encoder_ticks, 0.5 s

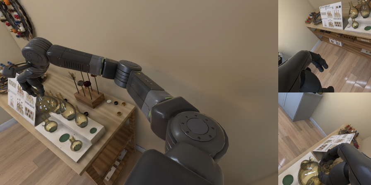R joints 85 33 -65 77 68 -73 18, 623 -159 1159, 4 1 -100, 93 38 4, 13, tips 14 34 123, 23 62 125, 5 62 124, -10 43 55, -22 42 51. L joints 112 80 -86 108 97 -76 8, 422 362 1223, 0 -1 -100, -92 38 0, 44, tips 15 -17 124, 24 -77 125, 6 -76 125, -10 -40 66, -21 -39 59. Torso joints 386. Base. Head -57 40. Camera 39 -70 1489, 42 -65 -64, -84 -54 0
3013,2427,1304,2923,2820,1223,2257,13,14,34,123,23,62,125,5,62,124,-10,43,55,-22,42,51,3322,2956,1070,3280,3155,1182,2142,44,15,-17,124,24,-77,125,6,-76,125,-10,-40,66,-21,-39,59,386,0,0,2048,1396,2497

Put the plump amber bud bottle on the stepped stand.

2877,2414,1303,2896,2842,1365,2078,0,17,58,113,21,48,120,5,48,117,-10,42,56,-21,41,51,3322,2956,1070,3280,3155,1182,2142,44,15,-17,124,24,-77,125,6,-76,125,-10,-40,65,-21,-39,59,386,0,0,2048,1396,2498
